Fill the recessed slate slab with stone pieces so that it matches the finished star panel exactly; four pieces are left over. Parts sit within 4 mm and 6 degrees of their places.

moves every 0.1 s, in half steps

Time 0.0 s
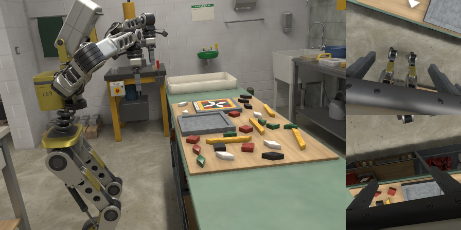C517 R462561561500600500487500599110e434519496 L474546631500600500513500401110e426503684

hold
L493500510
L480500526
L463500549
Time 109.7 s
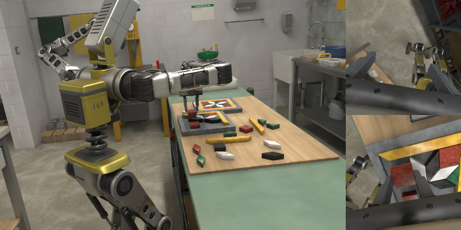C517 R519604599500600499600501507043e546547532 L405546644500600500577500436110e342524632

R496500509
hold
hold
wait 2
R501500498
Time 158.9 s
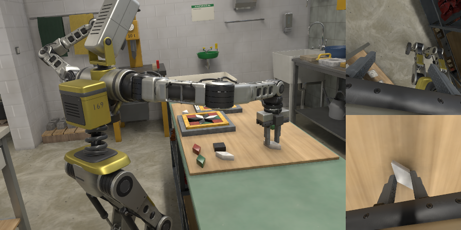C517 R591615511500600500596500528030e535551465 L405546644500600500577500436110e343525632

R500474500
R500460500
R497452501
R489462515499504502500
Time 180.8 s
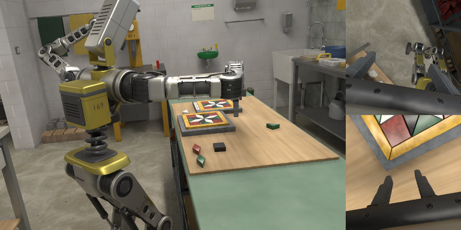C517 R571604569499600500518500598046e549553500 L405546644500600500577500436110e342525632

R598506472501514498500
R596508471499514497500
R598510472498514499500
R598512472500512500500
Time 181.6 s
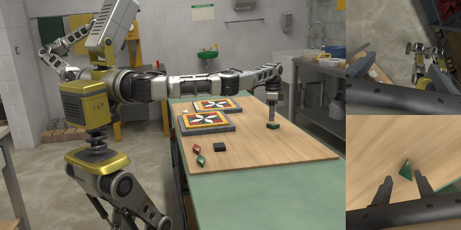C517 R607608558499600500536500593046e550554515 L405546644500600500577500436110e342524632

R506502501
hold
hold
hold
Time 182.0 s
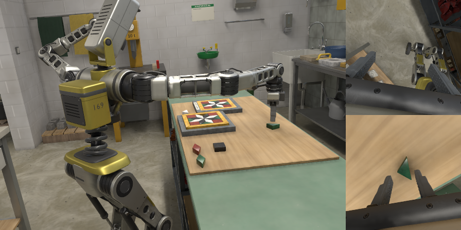C517 R608608558500600500536500593046e550554515 L405546644500600500577500436110e342524632

R500516500
R500532500
R499536502
R497528501
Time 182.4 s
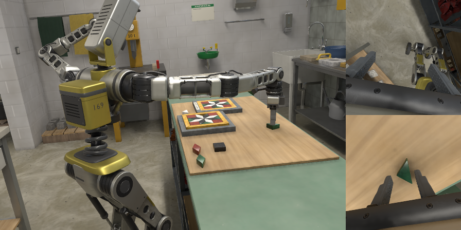C517 R608613558500600500536500593046e549556516 L405546644500600500577500436110e343524632

R500516500
hold
R500502500
hold
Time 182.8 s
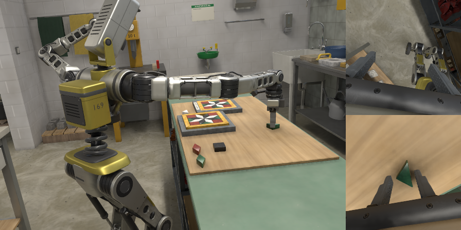C517 R607615558500600500536500593046e549557516 L405546644500600500577500436110e343524632

R500500500500500500473
R500500500
hold
hold
R500494500
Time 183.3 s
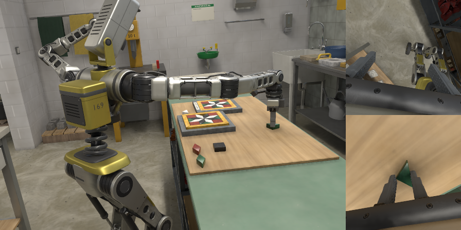C517 R607615558500600500536500593029e549557516 L405546644500600500577500436110e343524632

R500482500
R500466500
R500454500
R491456505500498500500
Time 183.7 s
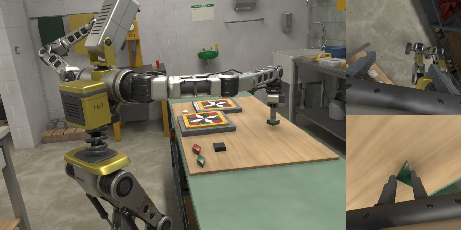C517 R607609558500600500536500593029e550554515 L405546644500600500577500436110e343524632

R474472515500494500500
R452484529500490500500
R428488542500486500500
R414488549499486502500
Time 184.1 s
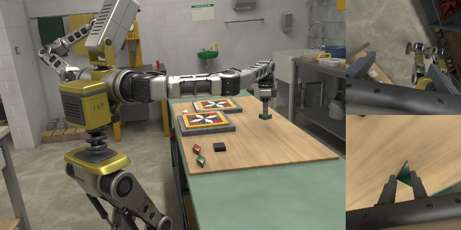C517 R598605564501600500529500596029e550553510 L405546644500600500577500436110e343524632

R411488552501486503500
R410490554501486503500e501492498
R411494552500486500500
R411494552500486500500
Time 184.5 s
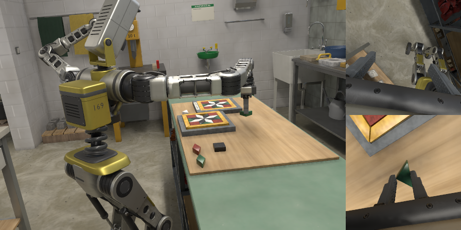C517 R579602575501600500520500598029e550552509 L405546644500600500577500436110e343525632

R412496555499486502500
R412498555501486503500
R411500552502486501500
R411500552500486500500
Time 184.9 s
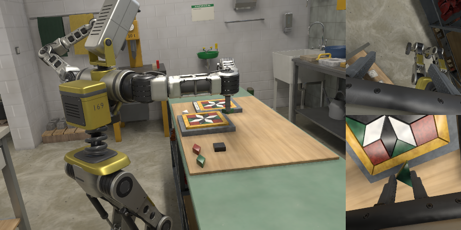C517 R560602586500600500509500600029e550553515 L405546644500600500577500436110e343525632

R411502552500486500500
R413504553499486502500
R413506553499486502500
R422506546500486500500
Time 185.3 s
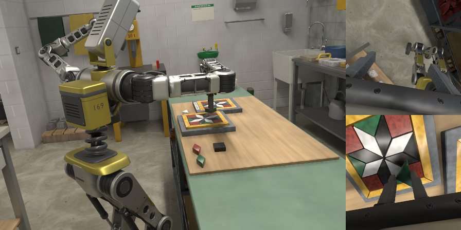C517 R541603597500600500499500600029e548554526 L405546644500600500577500436110e343525632

R441508535502488501500
R464506521502492501500
R485502509
hold
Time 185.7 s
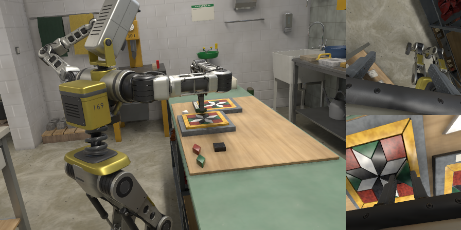C517 R532604602500600500493500600029e546554532 L405546644500600500577500436110e343525632

R500500500
hold
R500502500
R503506499
R504510500
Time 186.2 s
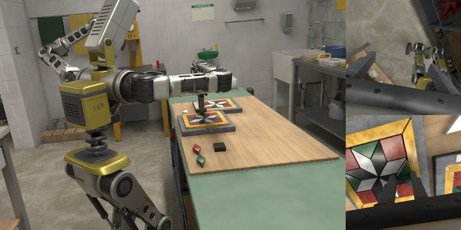C517 R532605602500600500493500600029e546555532 L405546644500600500577500436110e343525632

R504512500
R502512501
R500510500
R500510500
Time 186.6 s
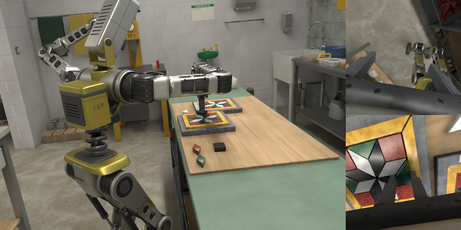C517 R533607602500600500493500600029e546556532 L405546644500600500577500436110e343525632

R500510500
R498512499
R498512499
R498510499
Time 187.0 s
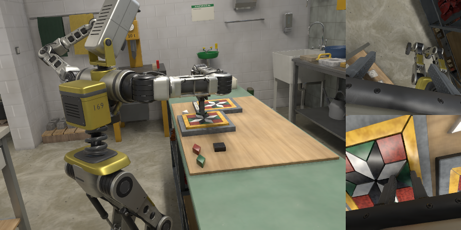C517 R532610602500600500493500600029e546557531 L405546644500600500577500436110e343525632

R500506500
hold
hold
hold
R500500500500500500510
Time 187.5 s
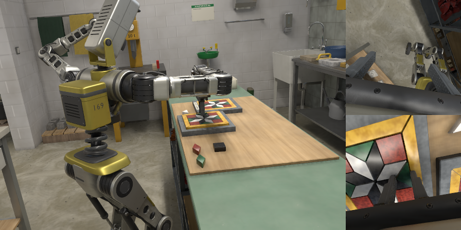C517 R532610602500600500493500600029e546557531 L405546644500600500577500436110e343525632

R500500500500500500505
hold
hold
R500494500
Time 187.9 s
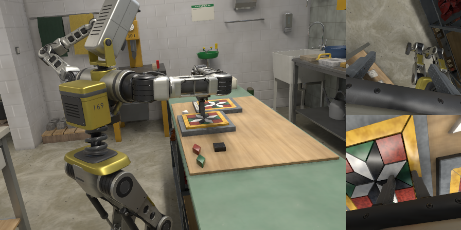C517 R532610602500600500493500600034e546557531 L405546644500600500577500436110e343525632

R500484500
R497474497
R491468490
R483460479500500500540
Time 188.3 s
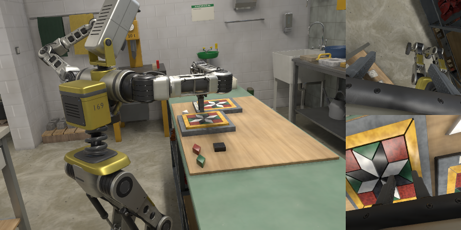C517 R531605601500600500493500600034e547555531 L405546644500600500577500436110e343525632

R474444469500500500540
R468432464500500500540
R469428462500500500540
R467428461497500501534
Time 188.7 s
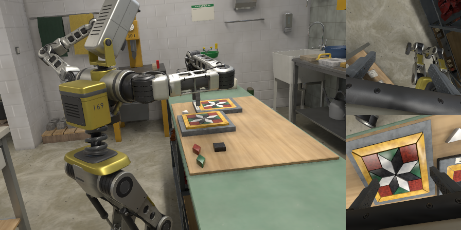C517 R526592594500600501493499600105e548550526 L405546644500600500577500436110e343525632

R467428461e502458481
R470436465e500448480
R477450472500500500500e498456484
R486470483
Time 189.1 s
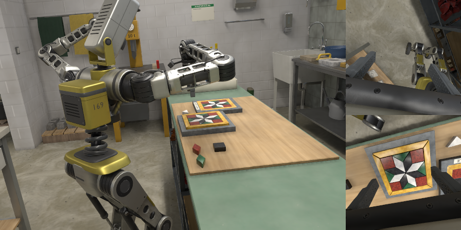C517 R519578586500600500493500600110e548541523 L405546644500600500577500436110e342524632

R494488493
hold
hold
hold
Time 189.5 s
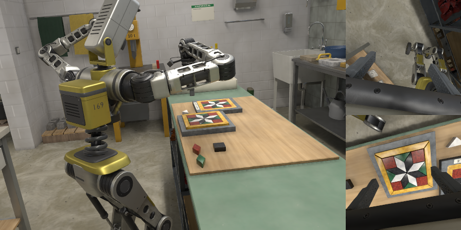C517 R519577586500600500493500600110e548540522 L405546644500600500577500436110e342524632

hold
hold
hold
hold
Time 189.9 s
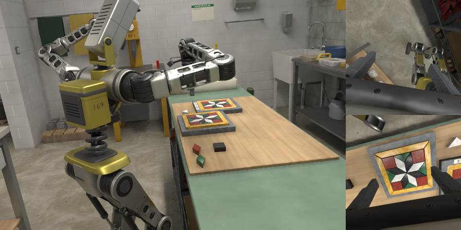C517 R519577586500600500493500600110e548540522 L405546644500600500577500436110e342524632

done
